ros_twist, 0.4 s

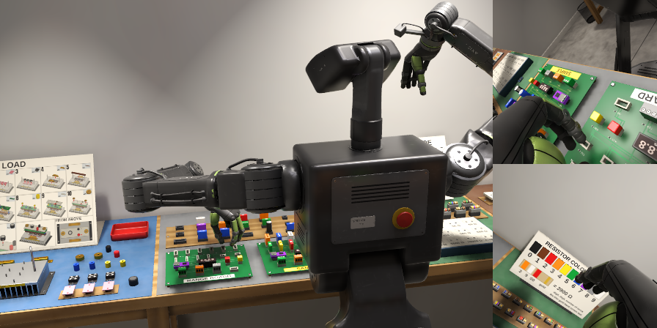R 424 -283 469, 0 0 -100, 100 0 0, 96, tips 15 -12 123, 21 106 124, 4 106 125, -13 107 122, -28 104 102. L 410 275 57, -1 -4 -100, 46 88 -4, 20, tips 15 -29 124, 24 -64 126, 6 -64 125, -10 -40 66, -21 -39 59. Base. Camera -997 371 753, 94 -11 -31, -13 -99 -5

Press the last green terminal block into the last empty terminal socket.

right_twist: {linear: {x: 0.000, y: 0.000, z: 0.000}, angular: {x: 0.00, y: 0.00, z: 0.00}}
right_gripper: {position: 0.096}
right_thumb: {thumb_x: 0.000, thumb_y: 0.000, thumb_z: 0.000}
right_index: {index_x: 0.000, index_y: 0.000, index_z: 0.000}
right_middle: {middle_x: 0.000, middle_y: 0.000, middle_z: 0.000}
right_ring: {ring_x: 0.000, ring_y: 0.000, ring_z: 0.000}
right_little: {little_x: 0.000, little_y: 0.000, little_z: 0.000}
left_twist: {linear: {x: 0.135, y: -0.056, z: -0.001}, angular: {x: 0.00, y: 0.02, z: 1.52}}
left_gripper: {position: 0.020}
left_thumb: {thumb_x: 0.000, thumb_y: 0.000, thumb_z: 0.000}
left_index: {index_x: 0.000, index_y: 0.000, index_z: 0.000}
left_middle: {middle_x: 0.000, middle_y: 0.000, middle_z: 0.000}
left_ring: {ring_x: 0.000, ring_y: 0.000, ring_z: 0.000}
left_little: {little_x: 0.000, little_y: 0.000, little_z: 0.000}
cmd_vel: {linear: {x: 0.000, y: 0.000}, angular: {z: 0.000}}
